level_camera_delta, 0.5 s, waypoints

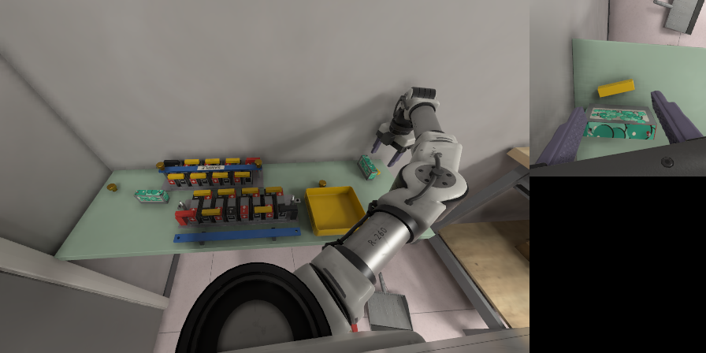R 459 464 514, 3 100 0, 35 -2 -94, 74. Base. Head -6 48. Camera 543, 0 75 66, 100 0 0

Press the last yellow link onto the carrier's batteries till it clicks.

R501503502500500499500 B500500500
